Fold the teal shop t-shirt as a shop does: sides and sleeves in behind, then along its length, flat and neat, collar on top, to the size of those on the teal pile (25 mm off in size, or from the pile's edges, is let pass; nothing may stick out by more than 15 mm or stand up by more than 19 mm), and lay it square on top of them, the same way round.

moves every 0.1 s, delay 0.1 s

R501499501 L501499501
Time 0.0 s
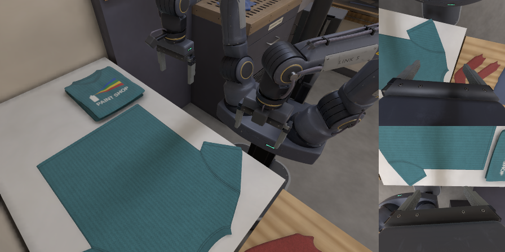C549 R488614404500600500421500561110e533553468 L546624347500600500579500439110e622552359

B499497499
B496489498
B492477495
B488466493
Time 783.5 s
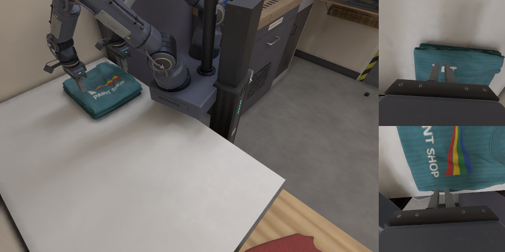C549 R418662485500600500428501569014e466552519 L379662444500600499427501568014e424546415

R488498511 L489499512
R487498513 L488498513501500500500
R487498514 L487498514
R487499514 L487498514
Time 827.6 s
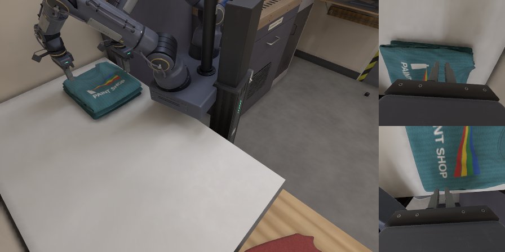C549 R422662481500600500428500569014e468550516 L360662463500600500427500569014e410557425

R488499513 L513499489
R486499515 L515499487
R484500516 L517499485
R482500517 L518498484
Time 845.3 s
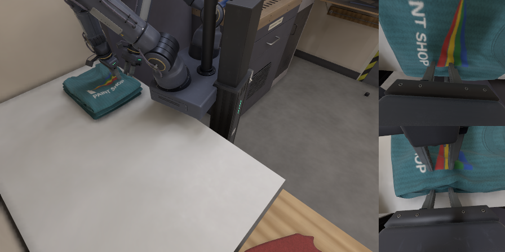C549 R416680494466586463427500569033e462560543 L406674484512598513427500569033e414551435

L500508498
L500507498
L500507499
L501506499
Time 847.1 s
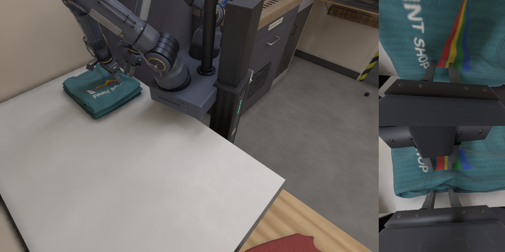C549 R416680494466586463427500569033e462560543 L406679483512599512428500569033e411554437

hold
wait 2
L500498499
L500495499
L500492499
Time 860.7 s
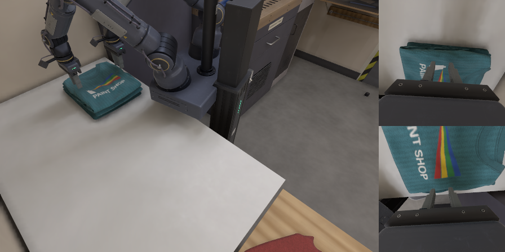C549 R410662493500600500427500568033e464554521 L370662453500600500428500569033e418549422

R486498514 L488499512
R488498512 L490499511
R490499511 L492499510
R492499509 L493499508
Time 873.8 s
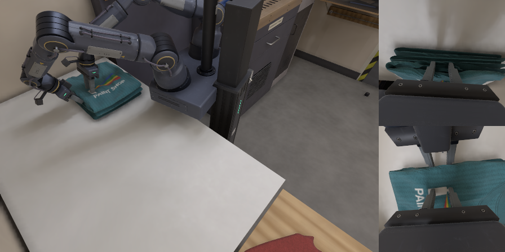C549 R379674459484597483427500569033e449581505 L368680448534587536428499569033e403577406

R508496508504500497500
R509501508504500496500
R508504507503500497500
R506506506502500498500
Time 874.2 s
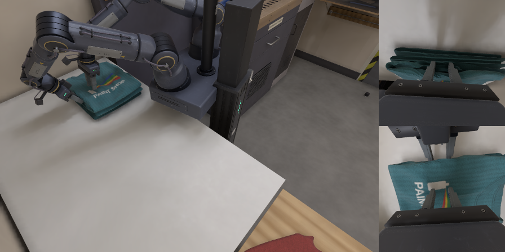C549 R382672462488599488427499569033e450580504 L368680448534587536428499569033e403577406

R505507504
R504508503
R503508502
R502508502
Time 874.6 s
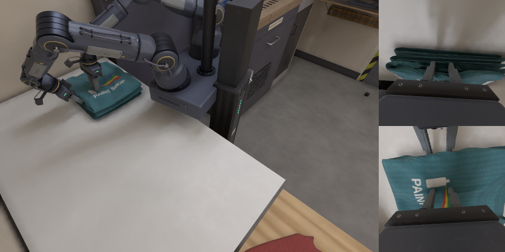C549 R383675464490599490427500569033e450580504 L368680448534587536428499569033e403577406

R502507501
R501505501
R501502501
hold
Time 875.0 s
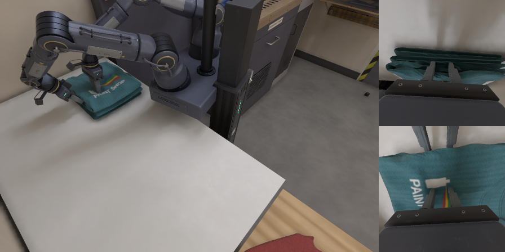C549 R384679464490599490427500569033e449582504 L368680448534587536428499569033e403577406

hold
R501500500
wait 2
R501499500500501500500
R501500500
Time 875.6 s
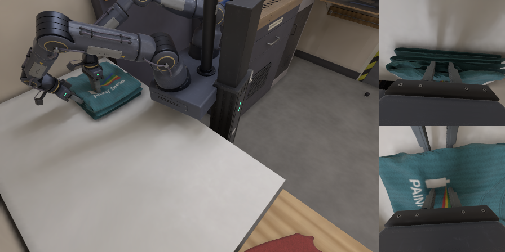C549 R384679464490599490427500569033e449582504 L368680448534587536428499569033e403577406

R501502500
R501502500
R501502500
hold
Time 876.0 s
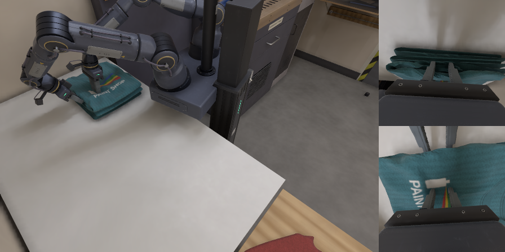C549 R383680464490599490428500569033e449583504 L368680448534587536428499569033e403577406

R501502500
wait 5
R501498500 L499498499
R501494500 L498498497
R502490500 L498498496
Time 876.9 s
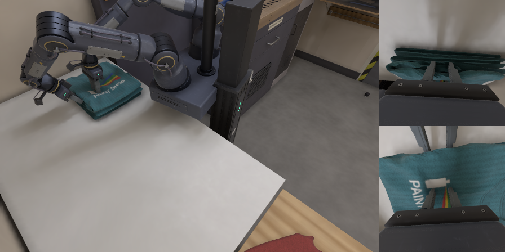C549 R383679464490599490428500569033e449583504 L367680448534587536428499569033e403577406

R502488500 L498498496
R502487501 L497497496
R502487501 L497496496499499500500
R503488501 L498495496499499501500
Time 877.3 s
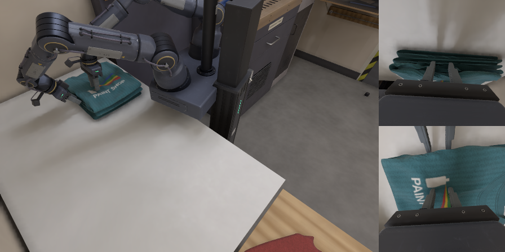C549 R384674464490599490428500569033e450580505 L366679446534587536428499569033e403577405

R503489502 L500494498499500501500
R506490503 L500492499498500502500
R510491506499499501500 L500489499496500503500
R515490508 L500486499494500505500
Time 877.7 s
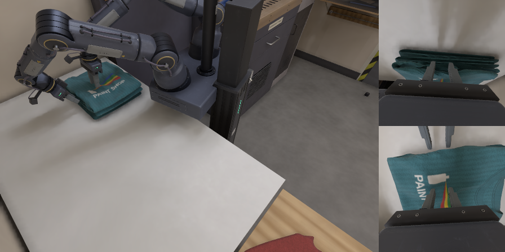C549 R385670465490599490428500569033e451576506 L365677445532588534427500569033e404575406

R519491511499500501500 L500484499493500506500
R522492512498501501500 L500485499493500507500
R524493514498500502500 L500487499493500508500
R525494514498500502500 L502490501492500508500
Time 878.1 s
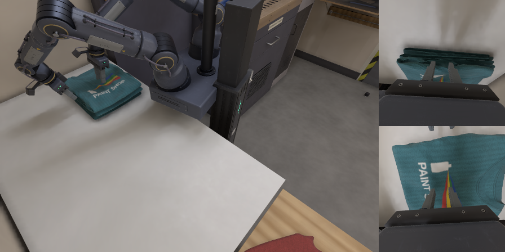C549 R393667469488598488428500569033e455567511 L364671444524594525427500569033e407567408

R526495515498500502500 L505492504491500508500
R527497514497500502500 L508494508491500508500
R527499514497500502500 L511495510492500508500
R528501515497500503500 L512496512492500507500
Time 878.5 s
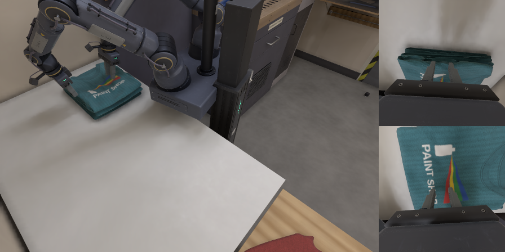C549 R404666475485597484428500569033e461557517 L366668446512598513427500569033e412559413

R530501515497500503500 L511497511493500506500
R530501515497500503500 L509498509495500505500
R530502515496500503500 L507499506496500504500
R529503515496500504500 L505502504497500503500
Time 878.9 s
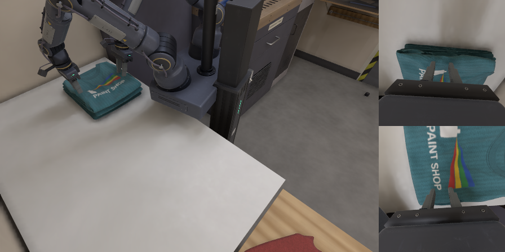C549 R416666481480596480428500569033e467550523 L370667450504600505427499569033e415553419

R527503514496500504500 L504505504497500502500
R523503511496500503500 L504507502498500502500
R519503509496500503500 L503507502
R516505507496500504500 L502507501499500501500
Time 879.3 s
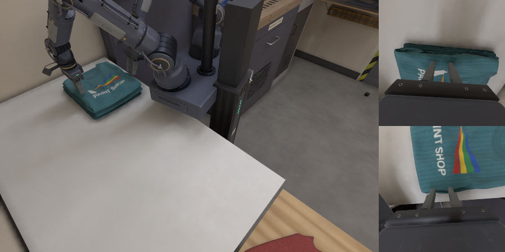C549 R426668487475593474428500569033e472546528 L372670452500600501427499569033e415552422

R514507506496500504500 L502507501
R511509505496500504500 L501506500
R510510504496500504500 L500505499
R509511503496500504500 L499504498
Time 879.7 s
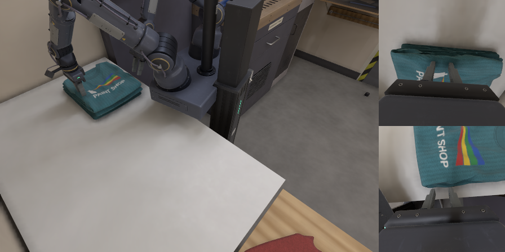C549 R431671489469590468428500569033e472547530 L372673452500600500427500569033e413554423

R507511502496499503500 L499503498
R505509501497499502500 L499503499
R503508501498500502500 L500503499
R502507500 L500502498
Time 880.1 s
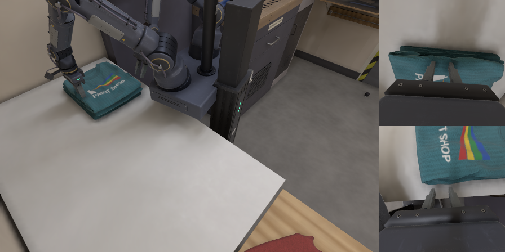C549 R434676490466587464427500569033e468550532 L371675451500600500427500569033e412555423

R502506500 L500502498
R501504500 L500502499
R501504500 L500502500
R500504500499500501500 L500502500
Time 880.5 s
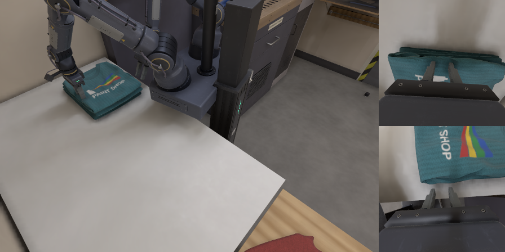C549 R434678489465586463427500569033e466553531 L370676450500600500427500569033e411556423

R500504500 L501502500
R501503499 L501502500
R501502499 L502502500
R501501500
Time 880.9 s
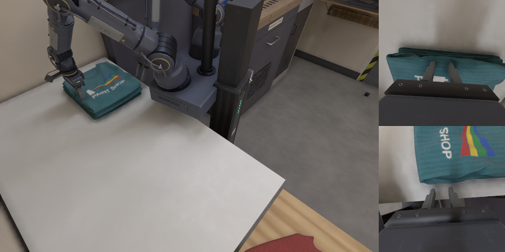C549 R434680489464586463427500569033e464554531 L370677450500600500427500569033e410557423

hold
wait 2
L501501500
L501502500
L501503500499500500500
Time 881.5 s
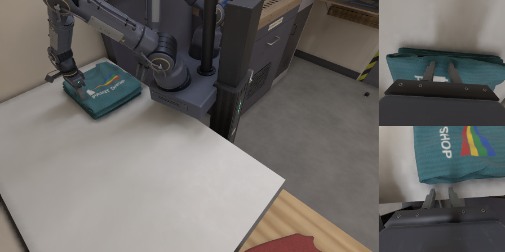C549 R434680489464586463427500569033e464555530 L370678450500600500427500569033e410557423

hold
hold
L502502500
L502503500
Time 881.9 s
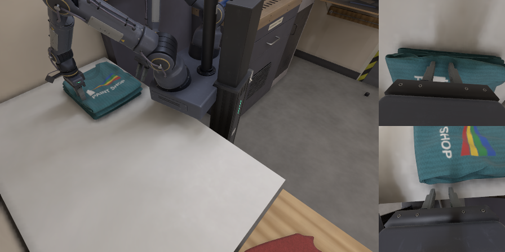C549 R434680489464586463427500569033e464555530 L370678450500600500427500569033e410557424

hold
hold
L501503500
hold
hold
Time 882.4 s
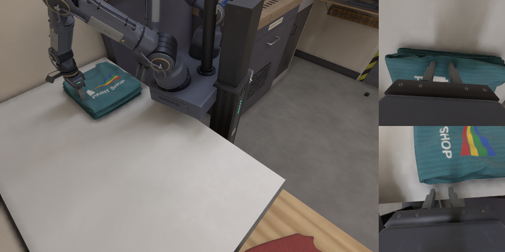C549 R434680489464586463427500569033e464555530 L370678450500600500427500569033e409557424

hold
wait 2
R500499499 L502503500
R499497498
R498497497
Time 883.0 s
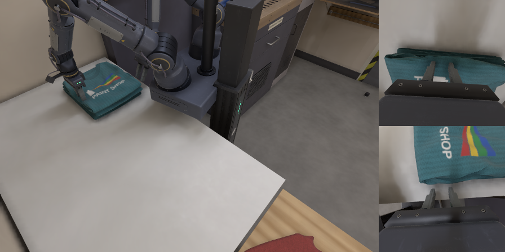C549 R433680489464586463428500569033e464555530 L370679450500600500427500569033e409557424

R497498497
R497500496
R498500496
R498499496
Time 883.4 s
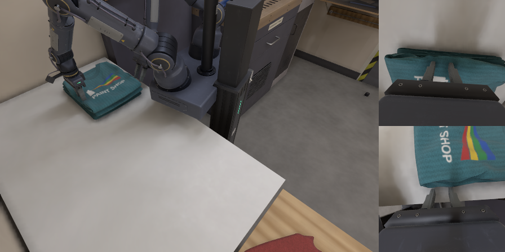C549 R432680487464586463427500569033e464555530 L370679450500600500427500569033e409557424

R497499497
R497500497
R498500497
R498499496
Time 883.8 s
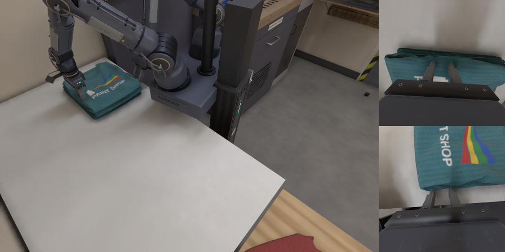C549 R430680486464586463427500569033e463555528 L370679450500600500427500569033e409557424

R497499496
R498500497
hold
hold
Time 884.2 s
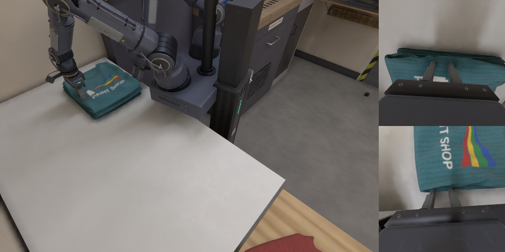C549 R429680484464586463427500569033e463555527 L370679450500600500427500569033e409557424

R501499500
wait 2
R502499501 L501501500
R504499503 L501499500
R505498505 L502497500
R505498505501500499500 L502495500
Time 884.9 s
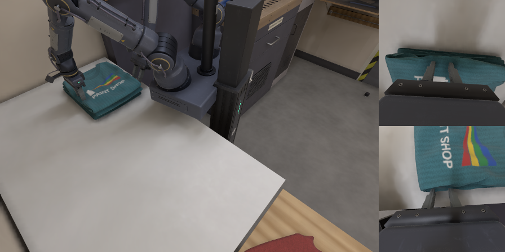C549 R430680485464586463427500569033e463555528 L370678450500600500427500569033e410557424

R504496504 L502493500
R504495504 L501492500
R504494503501500499500 L501491500
R503494502502500498500 L501491501
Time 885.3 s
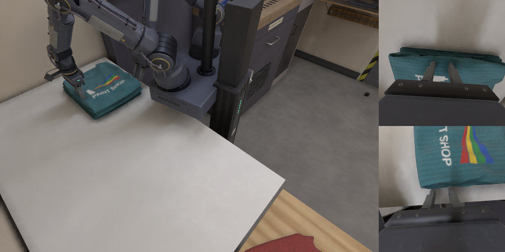C549 R431678487465586464428500569033e465553529 L370675450500600500427500569033e411556423

R501490502504500497500 L501490500
R501487503505500495500 L501490500
R500484503507500493500 L502490500501500500500
R499484504509500492500 L503491500
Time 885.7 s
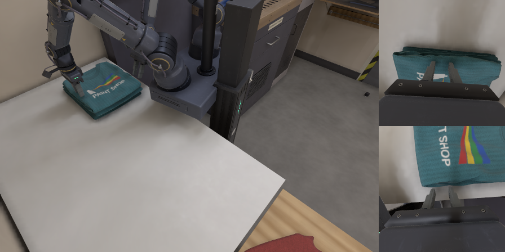C549 R431674488471591469428500569033e469549529 L370672450500600500428500569033e413554422

R500485503509500492500 L504492498
R500487502508501493500 L505492497
R497489500507500493500 L507491497
R495490499507500493500 L508492496
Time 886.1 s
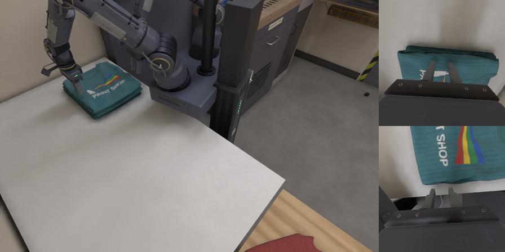C549 R430668489482596481428500569033e474545526 L372668449500600500428500569033e415552421

R493491496507500494500 L509492495
R492492493506500495500 L510493494
R492493492506500495500 L511493493
R491494493506500495500 L511494494
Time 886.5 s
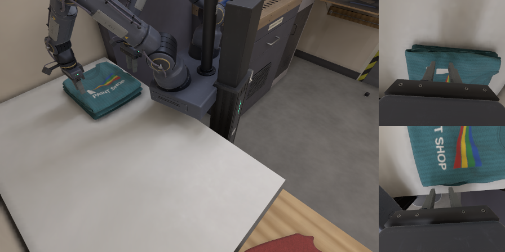C549 R427664487491599490428500569033e473545522 L375665447500600500428500569033e419548419

R491495492505500495500 L511494494
R490495492505500495500 L510495494
R491496492504500496500 L509495495
R493497493503500497500 L508496496
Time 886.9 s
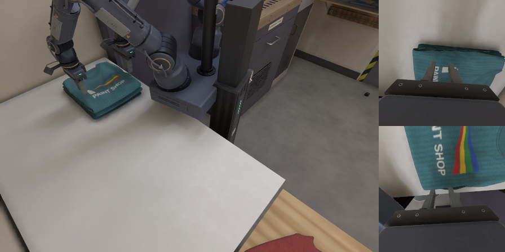C549 R422662483498600498428500569033e470548517 L379663444500600500428500569033e423546417

R497498496 L506497498
R500499499501500500500
hold
hold
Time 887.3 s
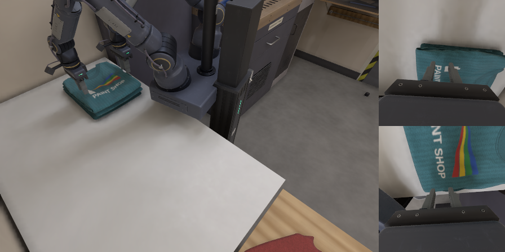C549 R421662482501600500428500569033e468550514 L380663443500600500428500569033e425545417

R497499504 L497499503
R493499508 L494499507
R490500512 L491499510
R489500513 L489499512
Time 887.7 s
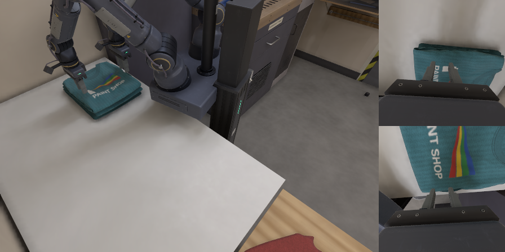C549 R418662484500600500428500569033e468550515 L378663445500600500427500569033e424545417

R487499514 L488498513
R486499515 L488498513
R485499515 L487498514
R485499516 L486498514
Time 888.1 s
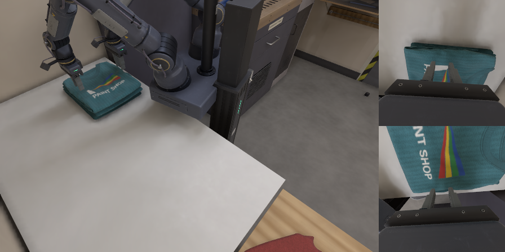C549 R412662490501600500428500569033e465552518 L373662450500600500428500569033e420548420

R485499515 L486499514
R486500515 L487499513
R487500514 L488499512499500500500
R488499513500500501500 L489498512
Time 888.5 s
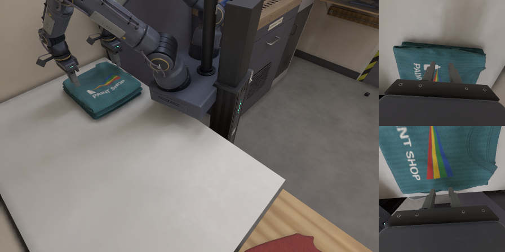C549 R405662497501600500428500569033e463555522 L367662456500600500427500569033e416551423

R490499512 L491498511
R493499510 L493499508
R496499505 L496499505
hold
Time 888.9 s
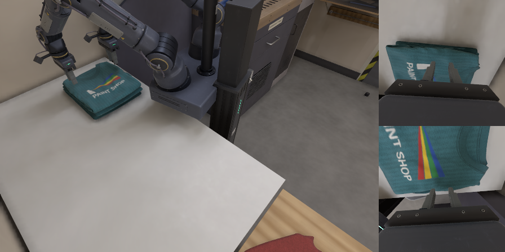C549 R401662501500600500428500569033e461557525 L362662460501600499427501569033e413553426

hold
hold
R502494500500500500509 L502493499500500501508
R503488500499500500520 L502488498500500501519
R504483500 L502483497
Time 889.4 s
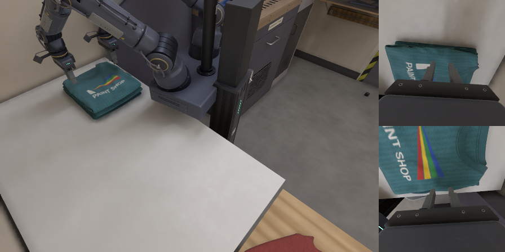C549 R401661501500600500428500569033e461557525 L362661460500600499427501569033e413553426

R505483500500500500532 L502482497500500500532
R505481500 L502480496
R506480499500499500531 L503479496500500500521
R507478499 L503478495
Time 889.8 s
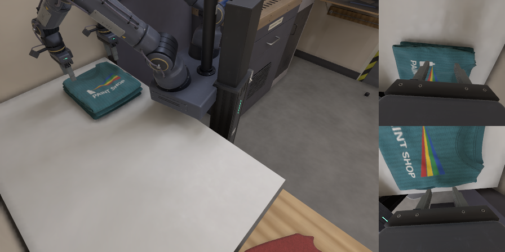C549 R402654501500600500428500569060e464553526 L363654459500600500427500569065e417549424

R508478499500500500512 L503478495500500500510
R508476499 L503476494
R508477498500500500507 L504476494501500500507
R508477498 L504476493
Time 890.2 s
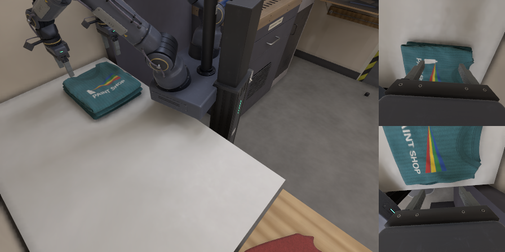C549 R405644500500600500427500569086e469549527 L363644456500600500428500569087e422546422

R508477498500500500507 L504477492500500500506
R509477498 L505478493
R510477497500500500504 L505477493500500500505
R509479497 L505478492
